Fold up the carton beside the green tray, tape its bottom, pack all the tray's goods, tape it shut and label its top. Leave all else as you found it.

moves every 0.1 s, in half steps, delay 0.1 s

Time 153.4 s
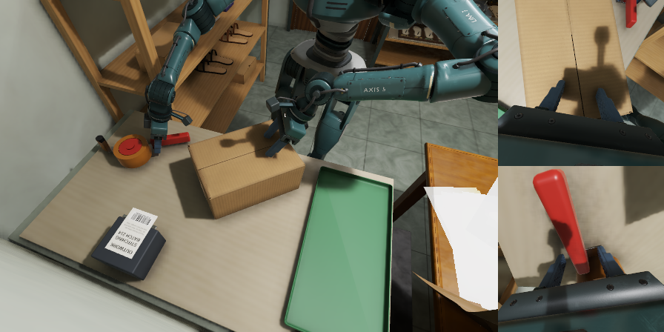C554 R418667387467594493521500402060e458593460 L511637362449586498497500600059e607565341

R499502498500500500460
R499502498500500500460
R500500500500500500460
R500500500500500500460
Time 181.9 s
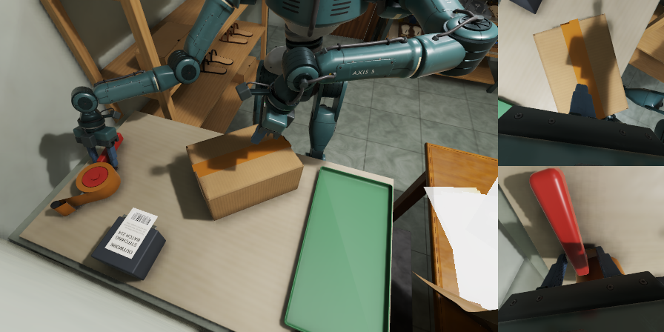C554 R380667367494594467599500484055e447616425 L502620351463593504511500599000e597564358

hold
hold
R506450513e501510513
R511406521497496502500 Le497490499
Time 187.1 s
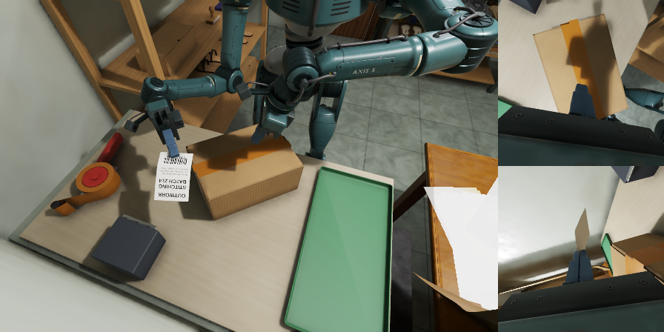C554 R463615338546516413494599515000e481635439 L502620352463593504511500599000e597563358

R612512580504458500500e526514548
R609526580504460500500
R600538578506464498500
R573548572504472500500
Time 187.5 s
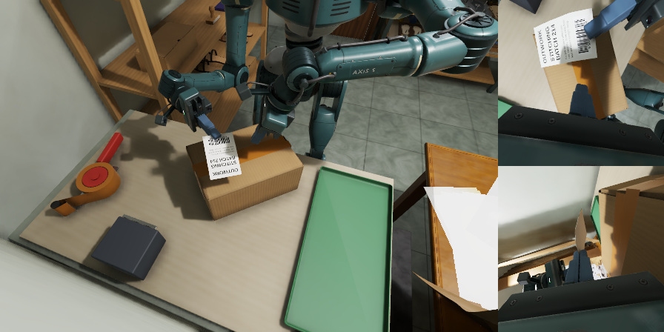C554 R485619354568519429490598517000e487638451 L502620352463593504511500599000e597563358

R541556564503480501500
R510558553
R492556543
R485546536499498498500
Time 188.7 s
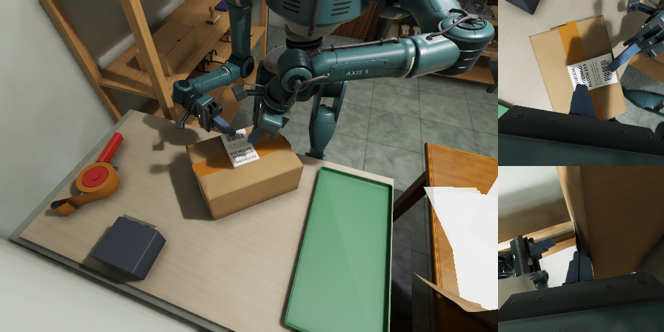C554 R488636370574519436489598516000e490638465 L495625357463593504511500599000e590565359

L453560538
L477556520
L491550508
L498528501
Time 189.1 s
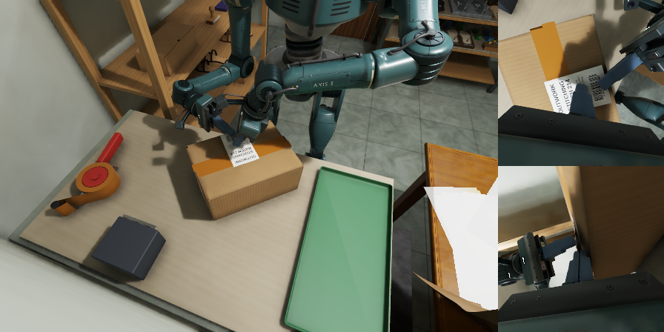C554 R487636370574520436489598517000e490638465 L488636362463593504511500599000e583572362

R500498500500500500500 L500514500
hold
hold
L502512496
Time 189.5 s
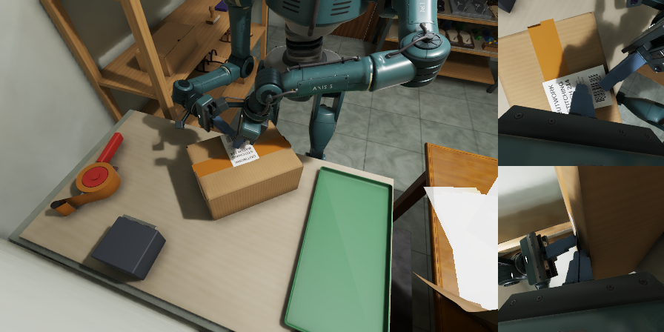C554 R487636370574520436488598518000e490638465 L488637362462592504511500599000e584572362

L505512490
L511512476
L517512463499500498500
L523512451e514496496
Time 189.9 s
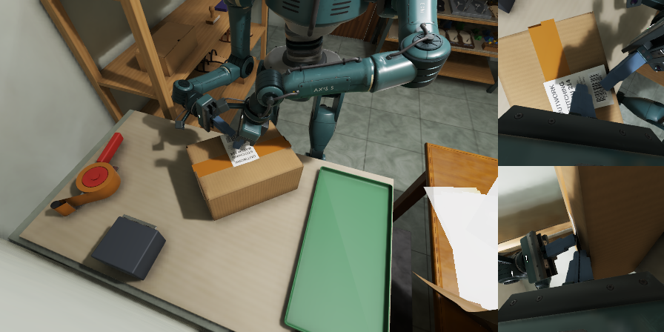C554 R487636370574520436488598517000e490638465 L489637360462592505512499599000e585573361

L523510451
L523510451
L521508455
L514508467
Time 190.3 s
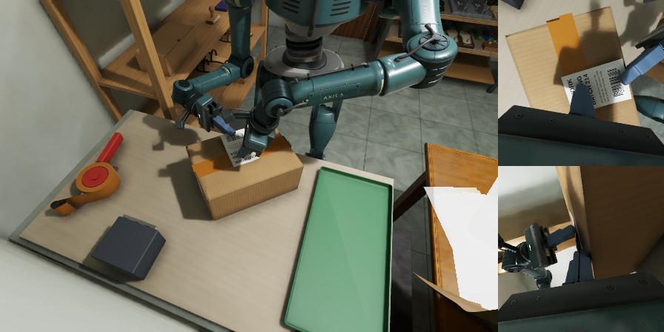C554 R488635370574520436489598517000e490638465 L493637352462592505512499599000e587573361

hold
L506508491
hold
R498500501500500500512
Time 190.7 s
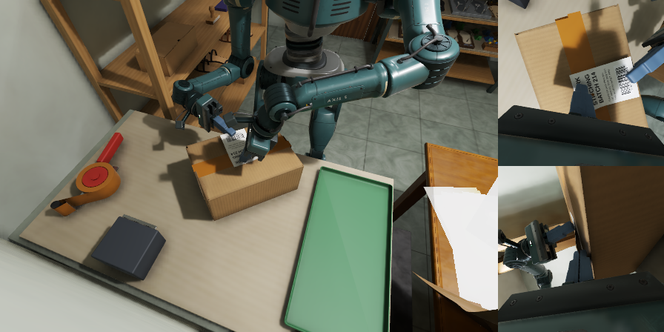C554 R488635370574519436489598517000e490638465 L493637350462592505511500599000e588573361

R498498501 L504508495
R498496501
hold
R495502503
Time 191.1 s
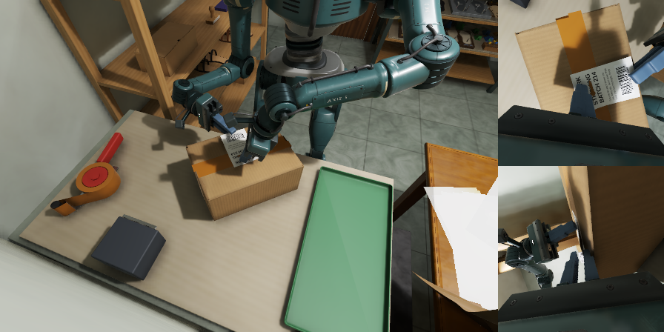C554 R488634370574519435489598516012e490638465 L494637350462592504511500599000e588573361

R486500511
R476498518
R472496523
R468496516500500500488
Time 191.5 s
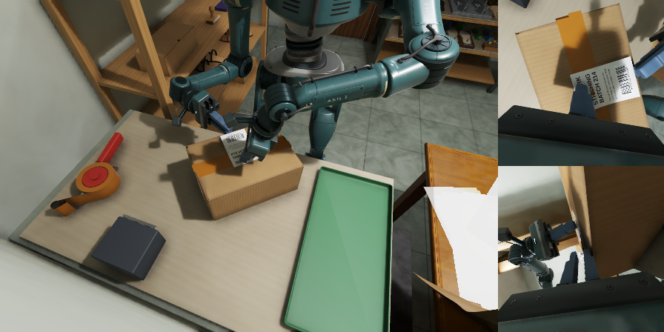C554 R484634373574519436489598516012e488638467 L494637350462592504511500599000e588573361

R445498481
R427502447
R449520450
R486538475
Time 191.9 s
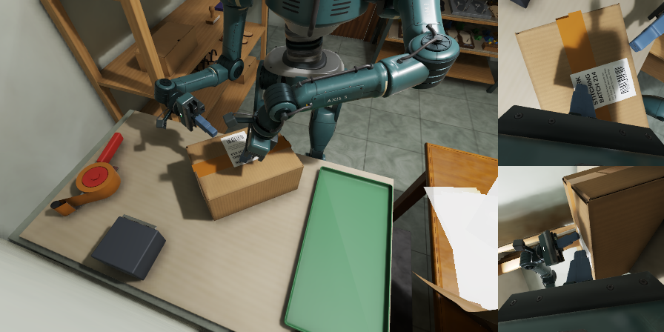C554 R472635367574519436489598516000e478638459 L494637350462593504511500599000e588573361

R506532491
hold
R505520497
hold
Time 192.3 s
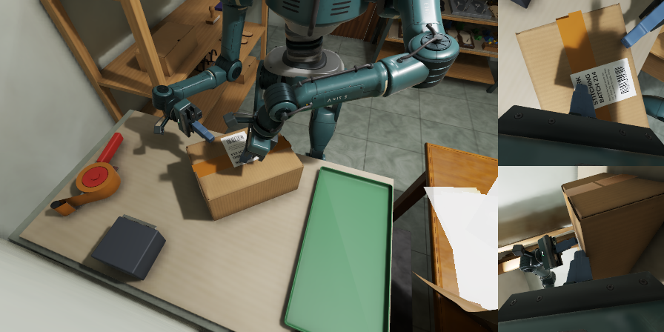C554 R472637366574517435490598514000e478638459 L494637350462592504511500599000e587573361

L499508498
R505520497507500503500 L481508496
L461508499
L455508519
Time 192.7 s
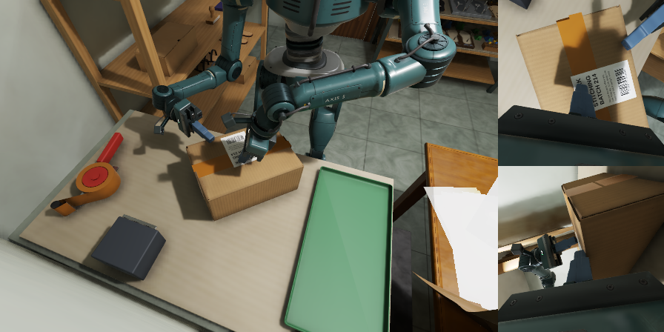C554 R472637366574518435489598514000e478638459 L491637349463593504511500599000e584573362

L462508544
L467508559
L469508563
L467508567e472496508
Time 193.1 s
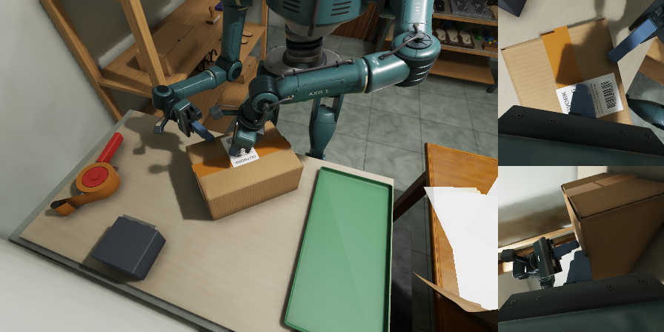C554 R472637366574517435489598514000e478638459 L484637359463593503511501599000e579573363

L471508566
R507520496 L486508559
L505508552
L530508543
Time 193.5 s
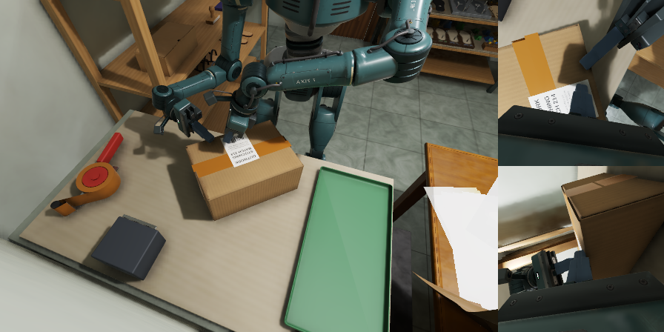C554 R472637366574517435490598514000e478637459 L482637370462593502511502599000e576572364

L549508528
L552510495
L544510462
L539510439e532494491
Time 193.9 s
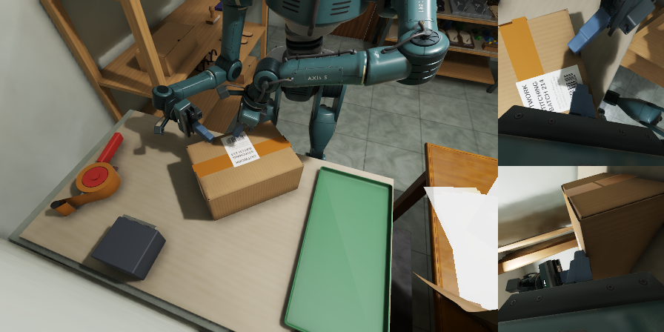C554 R473637366574517435490598514000e478638459 L490637371461592504512500599000e585572361

L535510429e529496493
L533508429e527498494
L533508426
L533508426
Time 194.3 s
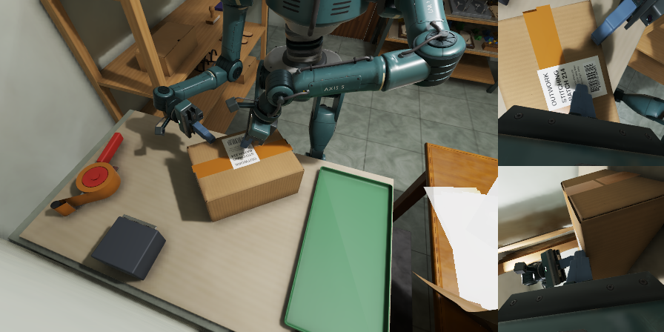C554 R473637365574517435490599514000e479638458 L495637359461592506512499599000e590571360

L529508431
L521508451
hold
hold
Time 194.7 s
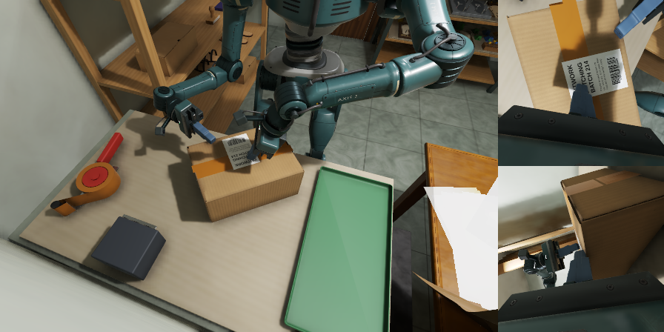C554 R473637365574517435490599514000e479638458 L499637351461592506512499599000e593572360

hold
R488486503507500503540e492498495 L512468492498500497540
R478456500507500503540 L524432494499500498540
R472442497502500503540 L538422499498500501540
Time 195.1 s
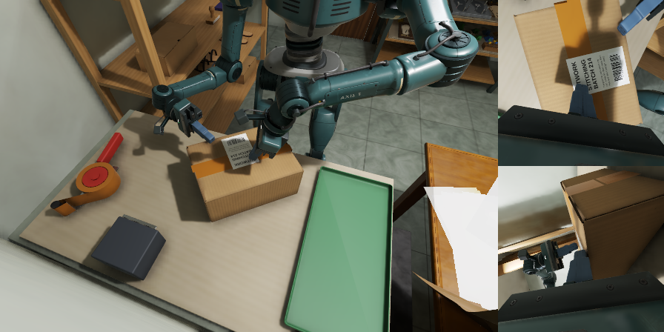C554 R471633365574519435489598516007e477637457 L501631350463593505512500599008e596568359

R476452496501498502540 L551442505500500500540
R475460495500500500540 L556454506500500500540
R471462492500500500540 L558458505500500500540e559470500
R472462494500500500536 L559458507500500500535e558468505
